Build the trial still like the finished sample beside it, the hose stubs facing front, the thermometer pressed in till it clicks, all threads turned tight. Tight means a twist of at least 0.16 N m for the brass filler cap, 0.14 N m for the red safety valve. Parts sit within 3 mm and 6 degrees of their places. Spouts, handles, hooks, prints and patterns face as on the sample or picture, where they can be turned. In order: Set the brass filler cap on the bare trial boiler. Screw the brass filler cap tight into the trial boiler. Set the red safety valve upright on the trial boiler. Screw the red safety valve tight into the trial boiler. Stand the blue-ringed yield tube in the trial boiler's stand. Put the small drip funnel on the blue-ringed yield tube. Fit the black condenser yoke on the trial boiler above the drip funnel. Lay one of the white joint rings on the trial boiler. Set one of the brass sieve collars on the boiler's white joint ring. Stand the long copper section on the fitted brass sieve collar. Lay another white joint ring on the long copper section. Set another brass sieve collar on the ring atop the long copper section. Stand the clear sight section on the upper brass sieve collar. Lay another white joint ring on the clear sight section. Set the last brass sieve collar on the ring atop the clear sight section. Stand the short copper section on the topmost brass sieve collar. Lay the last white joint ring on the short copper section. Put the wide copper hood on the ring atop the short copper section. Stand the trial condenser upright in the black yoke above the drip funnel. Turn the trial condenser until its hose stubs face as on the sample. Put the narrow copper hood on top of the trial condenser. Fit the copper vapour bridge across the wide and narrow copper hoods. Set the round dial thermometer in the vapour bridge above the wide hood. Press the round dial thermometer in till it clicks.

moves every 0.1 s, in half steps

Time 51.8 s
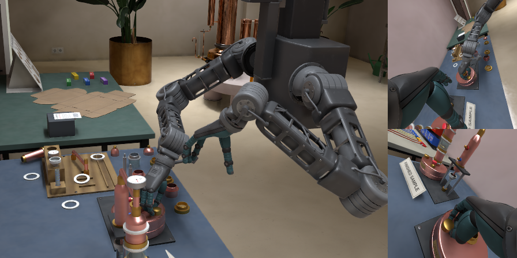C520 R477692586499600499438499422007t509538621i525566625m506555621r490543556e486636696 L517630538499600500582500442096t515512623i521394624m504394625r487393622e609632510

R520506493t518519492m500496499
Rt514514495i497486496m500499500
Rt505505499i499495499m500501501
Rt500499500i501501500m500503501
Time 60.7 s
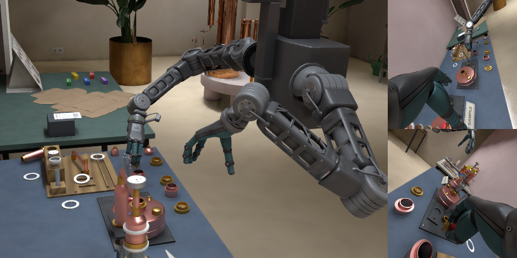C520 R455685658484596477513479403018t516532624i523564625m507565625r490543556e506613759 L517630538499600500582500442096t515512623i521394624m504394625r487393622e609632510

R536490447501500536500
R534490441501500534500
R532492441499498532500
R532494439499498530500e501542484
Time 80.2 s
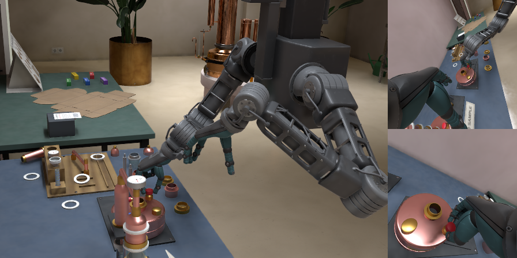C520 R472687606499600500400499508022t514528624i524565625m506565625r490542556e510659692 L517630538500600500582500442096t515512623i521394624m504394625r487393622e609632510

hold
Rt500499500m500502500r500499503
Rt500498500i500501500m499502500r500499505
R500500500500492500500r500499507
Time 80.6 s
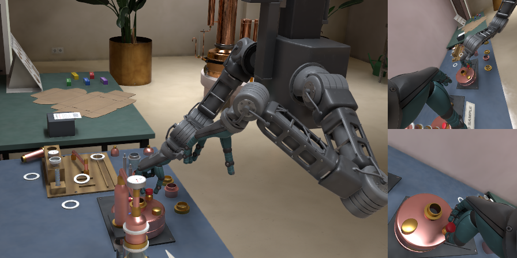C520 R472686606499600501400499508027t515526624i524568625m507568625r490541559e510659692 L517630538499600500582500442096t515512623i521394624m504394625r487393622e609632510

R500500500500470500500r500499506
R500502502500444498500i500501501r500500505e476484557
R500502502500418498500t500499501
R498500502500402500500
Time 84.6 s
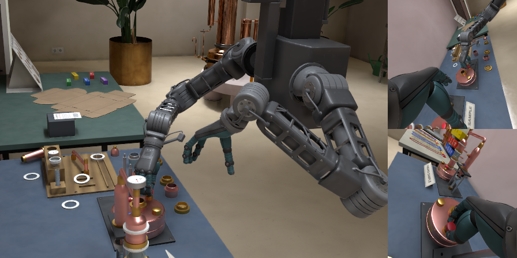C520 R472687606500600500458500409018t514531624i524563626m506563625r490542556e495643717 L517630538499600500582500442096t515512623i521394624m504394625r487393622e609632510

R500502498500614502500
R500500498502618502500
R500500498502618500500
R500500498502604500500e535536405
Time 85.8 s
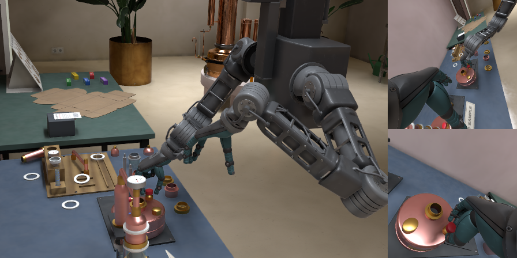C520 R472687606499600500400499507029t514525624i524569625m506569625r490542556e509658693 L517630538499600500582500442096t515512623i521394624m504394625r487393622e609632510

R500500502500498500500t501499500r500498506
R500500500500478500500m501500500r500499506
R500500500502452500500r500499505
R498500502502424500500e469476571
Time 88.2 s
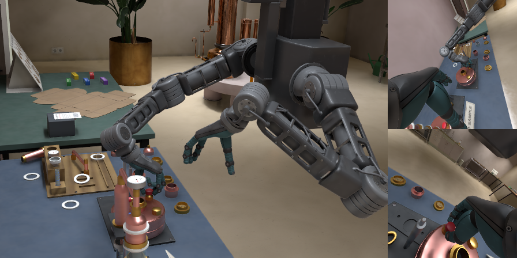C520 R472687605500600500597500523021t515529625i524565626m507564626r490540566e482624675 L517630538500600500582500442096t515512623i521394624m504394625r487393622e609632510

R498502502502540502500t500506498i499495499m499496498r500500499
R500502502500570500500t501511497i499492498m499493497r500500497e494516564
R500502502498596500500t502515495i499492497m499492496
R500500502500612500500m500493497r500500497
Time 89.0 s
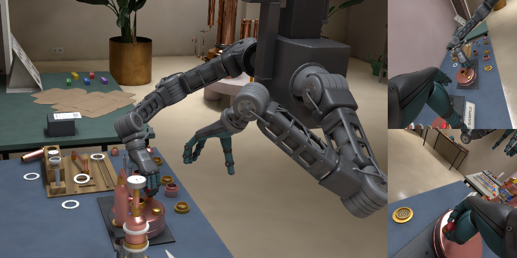C520 R471687606499600501552501415017t514531624i524563626m506562625r490540560e484631708 L517630538499600500582500442096t515512623i521394624m504394625r487393622e609632510

R502500500498556500500i499491497r500501497
R502500500
hold
Rr500501499
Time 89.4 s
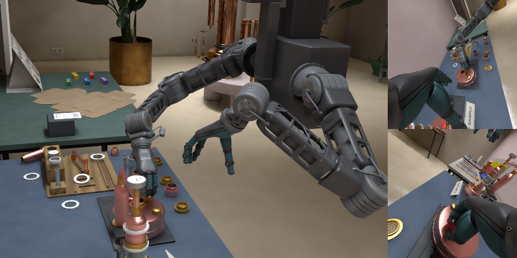C520 R471687606499600500530500405017t514530624i524563626m506562625r490542557e486632714 L517630538499600500582500442096t515512623i521394624m504394625r487393622e609632510

hold
hold
R502500500500528500500r499501499e518522513
R504500500500568500500e547558522
R504500500500596500500e565578522
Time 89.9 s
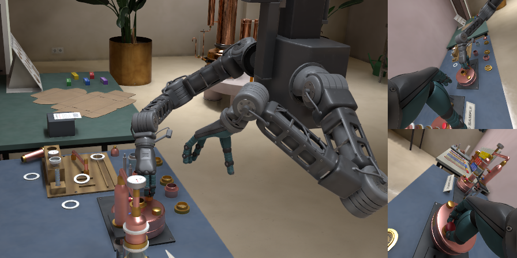C520 R471687606499600501501501400017t514530624i525563626m506562625r489543556e490637716 L517630538499600500582500442096t515512623i521394624m504394625r487393622e609632510

R502500500500604500500
R502500500500606500500
R502500500500610500500t505515495
R502500498500616502500
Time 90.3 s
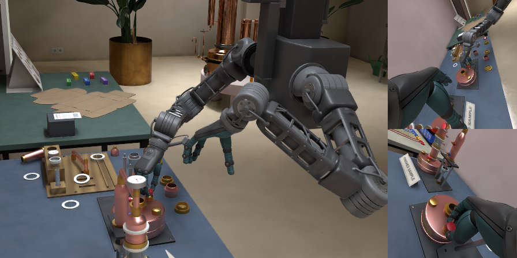C520 R471687606500600501432501427017t514530624i525563626m506562625r489543556e500649715 L517630538499600500582500442096t515512623i521394624m504394625r487393622e609632510

R502500498500620502500
R502500496500616502500
R502500496500600502500
R502500496500578502500t503511497i498494498m500495498e521514427
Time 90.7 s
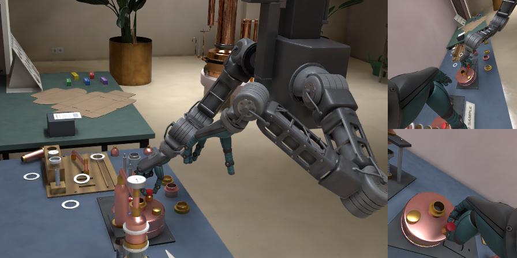C520 R472687606500600500400500493017t514530624i524563625m506561625r489543556e510660698 L517630538500600500582500442096t515512623i521394624m504394625r487393622e609632510

R502500496500544500500t501503500i500498500m500499500
Rt500499500i500501500m500501500
R502500498502502500500t501497500i500504500m500503500
Rt501495500i500507500m500507500r500500501
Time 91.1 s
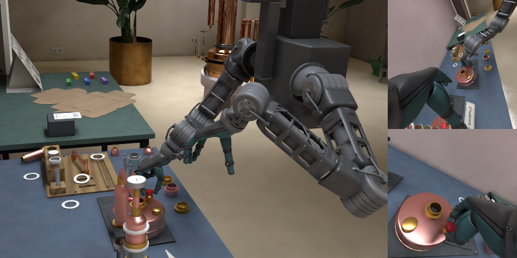C520 R472687606500600500400500506023t514528624i524566626m506564626r489543556e511660693 L517630538499600500582500442096t515512623i521394624m504394625r487393622e609632510

R500500498t501495500m500507500r500498505
Rt500498500i500503500r501497506
Ri499500500m500501500r501498507
R500500500500494500500r500499505
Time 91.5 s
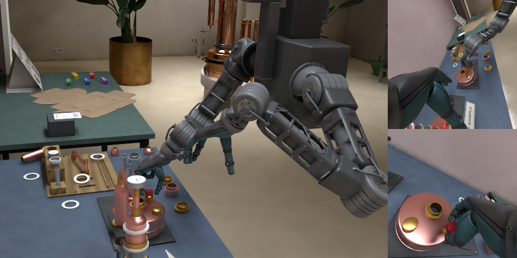C520 R472687606500600500400500506031t515524624i524570626m506570626r490540563e511660692 L517630538499600500582500442096t515512623i521394624m504394625r487393622e609632510

R500500500500472500500r500500504
R500500500500446500500
R498500502500420500500e467474577
R498500502500404500500
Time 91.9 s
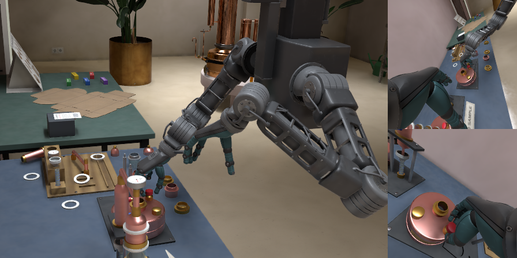C520 R472687606499600501407500464030t515525624i524569626m506569626r490540566e508657701 L517630538499600500582500442096t515512623i521394624m504394625r487393622e609632510

R498498502500396500500
R500500502500394498500
R500500500498394498500
R498500500498396498500
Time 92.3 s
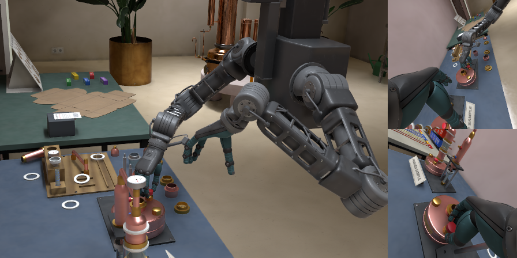C520 R472687606499600501448501415030t515525624i524569626m506569626r490540566e499648715 L517630538499600500582500442096t515512623i521394624m504394625r487393622e609632510

R498498500498398498500
R498498500500402498500
R498500500500402498500
R500500498500400498500
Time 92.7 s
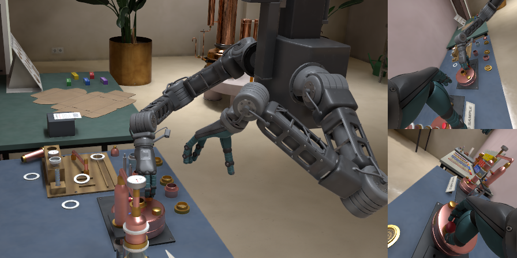C520 R471687606499600501524501403030t515525624i524569626m506569626r490540566e490638715 L517630538499600500582500442096t515512623i521394624m504394625r487393622e609632510

R500500498498398498500
R500498498498396500500
R500498498500394500500
R500500498500392500500
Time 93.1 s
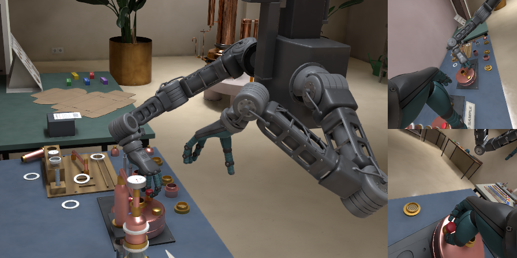C520 R471687606499600500583501444030t515525624i524569626m506569626r490540566e485634700 L517630538500600500582500442096t515512623i521394624m504394625r487393622e609632510

R500500498500394500500
R500500498500396500500t500503501i500495500m500496500
R500500498502408500500t500504501i500494500m500494500
R500500498502424500500t500505500i500493500e500466432
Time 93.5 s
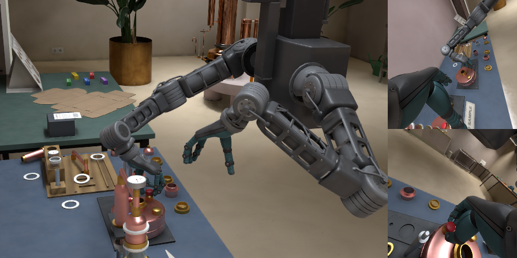C520 R471687605500600500600500510023t515527625i524565626m506565626r490540566e484629680 L517630538500600499582500442096t515512623i521394624m504394625r487393622e609632510

R500500500502454502500t500504499i500497499
Rt501505499i500497499m500499499
R498502502500518502500t501509497i499494498m500497498r500500497e491492518
R500502502500548500500
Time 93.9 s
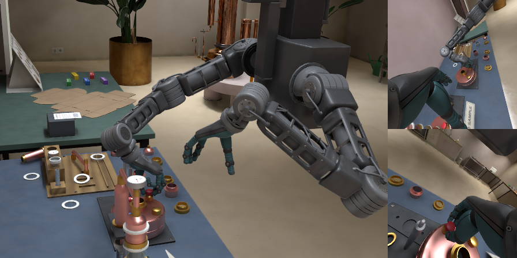C520 R471687605499600500599501515019t514530624i524564626m506563625r490540564e483625676 L517630538499600500582500442096t515512623i521394624m504394625r487393622e609632510

R500500504500580500500t501510497i499493498m500497499r500500497
R500500502500604500500t502510497m500496498r500500497
R500500502500616500500t503512497i499492498m500495498
R500500502498620500500t504514496r500500497
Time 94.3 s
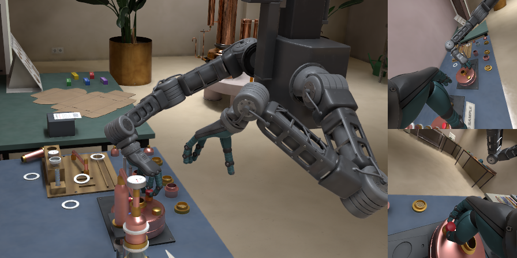C520 R471687606499600501584501446018t513531624i524563625m506563624r490540561e483630693 L517630538499600500582500442096t515512623i521394624m504394625r487393622e609632510

R500500502498618500500m500495498r500501497
R502500502498616500500i498492497
R504500500498610500500r500501498e547546574
R504500500498604500500e558560554
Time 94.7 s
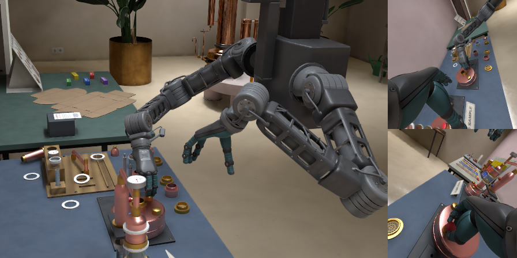C520 R471687606499600501521501402017t513531624i524563625m506562624r490541558e488636712 L517630538499600500582500442096t515512623i521394624m504394625r487393622e609632510

R502500500498602500500t505513496r500501498
R502500500498604500500e547546518
R502500500498606502500
R504500498498610502500
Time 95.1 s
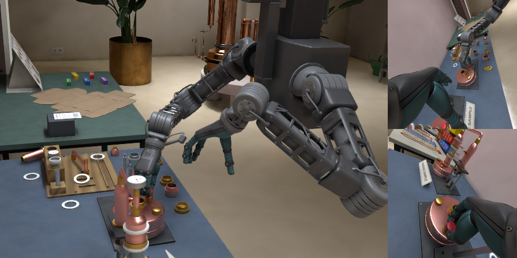C520 R471688606500600501451501413017t514531624i524564625m506562624r490542556e498647716 L517630538499600500582500442096t515512623i521394624m504394625r487393622e609632510

R502500496500616502500
R502498496500620500500
R502498496498618502500
R502498496498602502500
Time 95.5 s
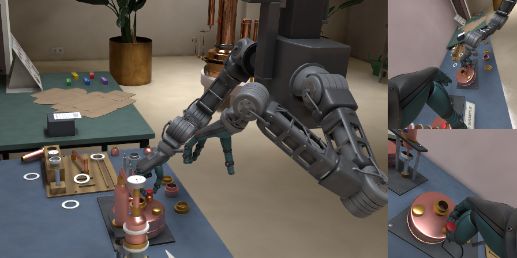C520 R472688606500600500403500475017t514531624i524563625m506562624r490542556e509658703 L517630538500600500582500442096t515512623i521394624m504394625r487393622e609632510

R502498496500582502500t504510497i499494498m500497499r500501500e529518423
R500498496500548502500t501503500i500498500m500499500
R500498496500520502500t500499500i500501500m500501500r500499500
Rt501497500i500503500m500503500r500499500
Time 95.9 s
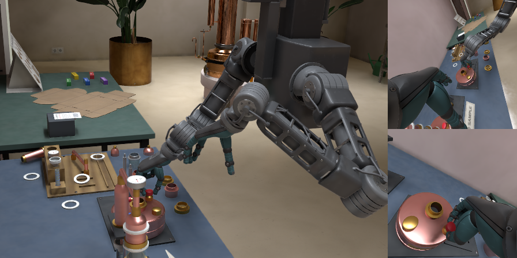C520 R472688606499600500400499504020t513529624i524564625m506564624r490542556e513661693 L517630538499600500582500442096t515512623i521394624m504394625r487393622e609631510

Rt501497500i500504500m500504500
hold
Rt500498500
Rm500501500r500499504
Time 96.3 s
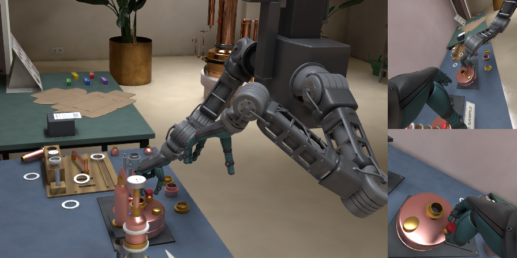C520 R472687606499600500400499504026t514526624i524568625m506567624r490542556e513661692 L517630538499600500582500442096t515512623i521394624m504394625r487393622e609631510

Rt501498500i499501500m500501500r500499505
Rm500502501r500500507
Rr500499506
hold
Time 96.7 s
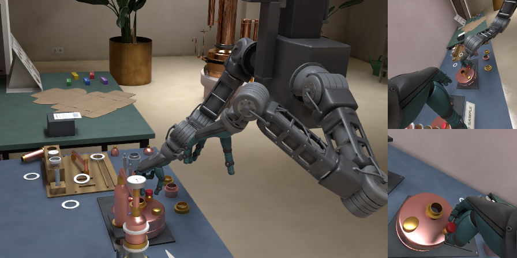C520 R472687606499600500400499504029t515525624i523569625m506569625r490540564e513661692 L517630538499600500582500442096t515512623i521394624m504394625r487393622e609631510

Rr500499502
R500500500500496500500r500500501
R500500500500472500500
R500500502500444500500
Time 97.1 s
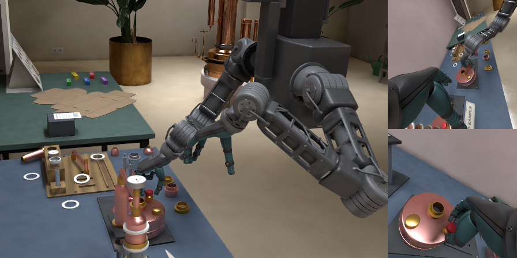C520 R472687605499600500400499492029t515525624i523569625m506569625r490540566e512660694 L517630537499600500582500442096t515512623i521394624m504394625r487393622e609631510

R498500504500414500500
R500502502500394500500e455462592
R500502502500384498500
R500500502500382498500
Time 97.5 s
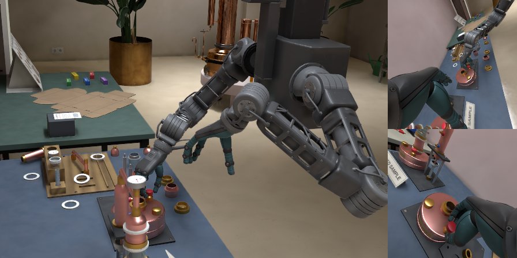C520 R472688606499600501432501427029t515525624i523569625m506569625r490540566e504654711 L517630538499600500582500442096t515512623i521394624m504394625r487393622e609632510

R498498500498388498500
R498498500498394498500
R498500500498398498500
R498500498498400498500e443436484
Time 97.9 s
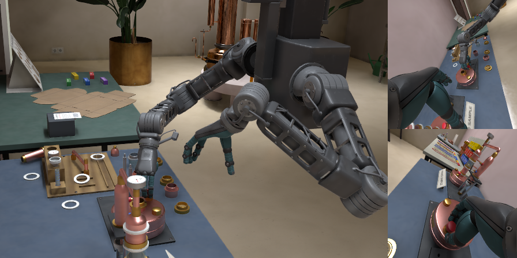C520 R472688606499600501500501400029t515525624i523569625m506569625r490540566e494642717 L517630538499600500582500442096t515512623i521394624m504394625r487393622e609632510

R498500498500400498500e441432466
R496498500500400500500
R498500498500398498500
R502502496500392498500
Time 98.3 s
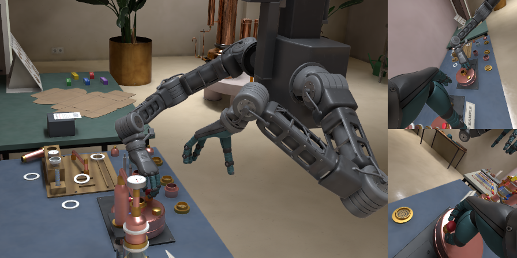C520 R471688606500600501565501424029t515525624i523569625m506569625r490540566e485633707 L517630538500600500582500442096t515512623i521394624m504394625r487393622e609631510

R500500496500386500500
R498500496500382500500e484468385
R498500498500384500500t500505501i500495500m501495500
R500500498500400500500t500510501
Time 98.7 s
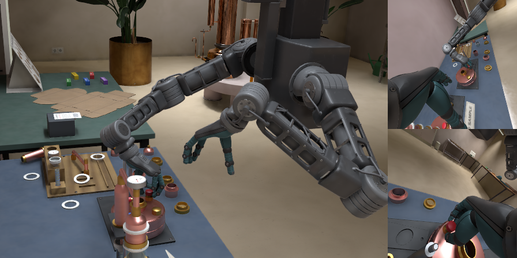C520 R471688606500600499600500495025t515527625i524567626m506567626r490540566e482628685 L517630538499600499582500442096t515512623i521394624m504394625r487393622e609632510

R500500498502422500500t500506500i500495500m500495500
R498500500502456502500t500506500i500501500m500494500
Rt500507498i500496499m500497499
Rt501520493i499489497m500492496r500500498
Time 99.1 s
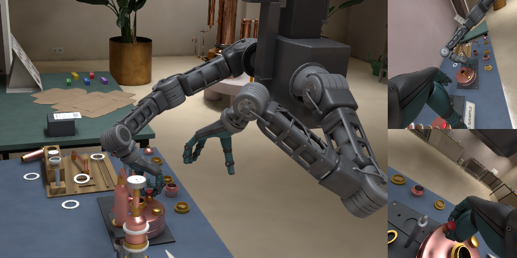C520 R471688605500600500598500522019t515531625i524566626m507564626r490540566e483625675 L517630538500600500582500442096t515512623i521394624m504394625r487393622e609632510

R498502500502504500500t502525490i498485495m499488494r500500497
R500500502500526500500t503527489i498485495m499487494r500500497
R500500502500550500500t503528488i497484494m499486493r500500497e494510546
R500500504500564500500t503529488r500500497
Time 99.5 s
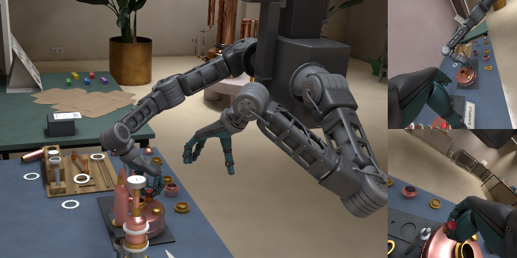C520 R471688606500600500600500499016t514533624i524564625m506563625r490540562e482626679 L517630538499600500582500442096t515512623i521394624m504394625r487393622e609632510

R500500502500566500500t505531486i497483494m500485493r500500497
R500500502500568500500t506532485r500501497
R500500502500568500500r500501497
R502500502500568500500t507532485m499484493
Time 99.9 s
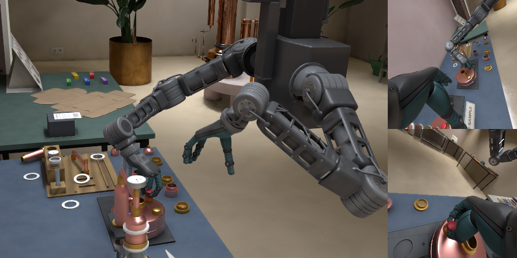C520 R471688606500600501588501453015t512534624i525564625m507564625r490541558e483630692 L517630538499600500582500442096t515512623i521394624m504394625r487393622e609632510

R502500502498568500500e507512572
R502500500498568500500t510532485r500501499
R500500500500570500500
R500500500500570500500t513531485m499483492r500501499
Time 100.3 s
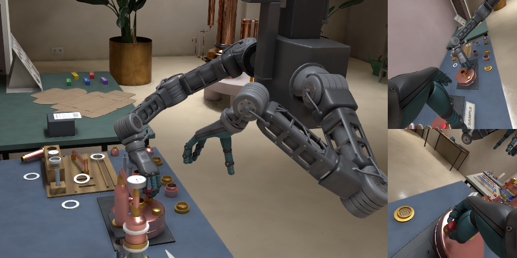C520 R471688606500600501556501417014t508534623i525562625m507564625r490542557e484632706 L517630538499600500582500442096t515512623i521394624m504394625r487393622e609632510

R500500500500570500500
R500498500500568500500t516531486r500501499
R500498500500564500500
R498498498498544500500t520531486
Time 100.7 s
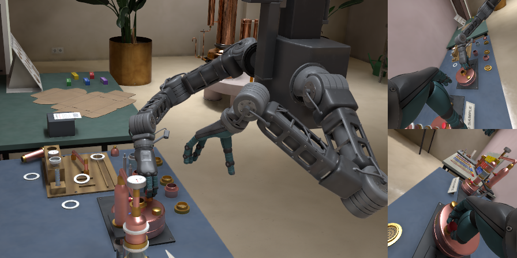C520 R472688606500600500515500401012t503535622i525559624m508565625r490543556e487634715 L517630538500600500582500442096t515512623i521394624m504394625r487393622e609632510

Rt524530487i496489496m497481492
Rt524528488m498483493
Rt523528488m499486494
Rt516520493i497489496m500492496
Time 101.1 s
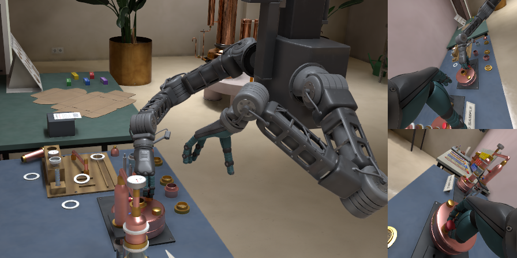C520 R470688606499600500511500401011t510535623i525564626m506558623r490543555e488634717 L517630537499600500582500442096t515512623i521394624m504394625r487393622e609632510

Rt503507498i499494498m500500499
Rt496499499i500499499m500505501
Rt497497499i500501499m500507501
Rt498495500i500503500m500507501
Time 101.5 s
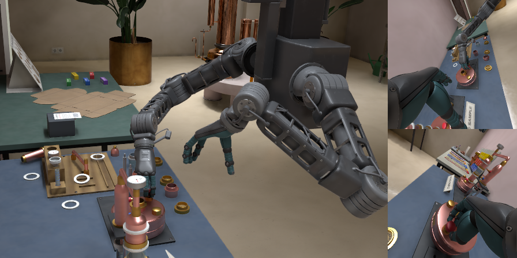C520 R471688606500600500511500401018t506532623i526565625m505564624r490543555e488634717 L517630538499600500582500442096t515512623i521394624m504394625r487393622e609632510

Rt505488501i499508500m500511501r500498504
Rt508488501i499506500r500497506
Rt507493501i499502500m501503501r500497507
R500498500t504499500i499500500r500499506
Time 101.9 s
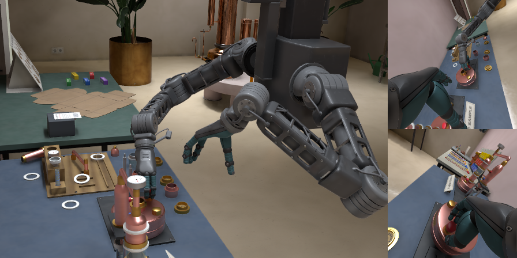C520 R471688606500600500511500401036t513521624i525571625m506572625r490540562e488634717 L517630538499600500582500442096t515512623i521394624m504394625r487393622e609632510

R500488500r500500504
R498476498t501501500
R492462494500502500500r500500501
R482454489500504500500t501503501i500498501m500498500r500500501
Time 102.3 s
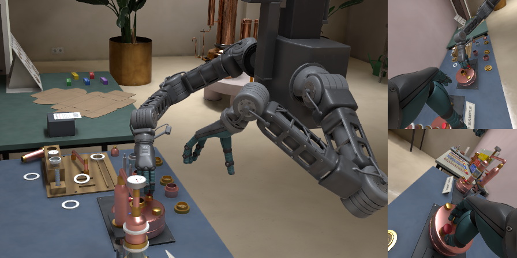C520 R470682606500600500510500400034t514522624i524571625m506571625r490540565e487633716 L517630538499600500582500442096t515512623i521394624m504394625r487393622e609632510

R457450480500510500500t501507499i499497500m500496499r500501500e481476479
R433448474500518500500t500502500i500498500m500498500r500500501e477472469
R411450479500522500500
R402460492500524500500t500498501
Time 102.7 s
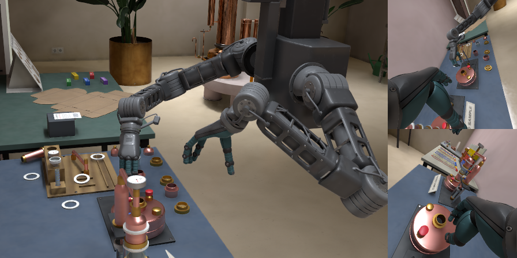C520 R456672601500600500498500400028t515525624i524569625m506569625r490540566e483628711 L517630538499600500582500442096t515512623i521394624m504394625r487393622e609632510

R394472512500526500500
R395482528500526502500
R398496544500524502500
R402504554500524500500
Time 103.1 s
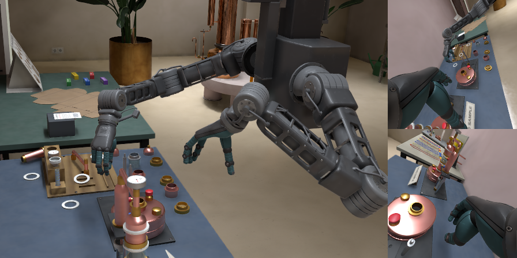C520 R435669608500600500480500402029t515525625i524569625m506569625r490540566e481625710 L517630538499600500582500442096t515512623i521394624m504394625r487393622e609632510

R406514561500522500500
R410520565500520502500
R414526567500518502500
R416528569500518500500e498494508
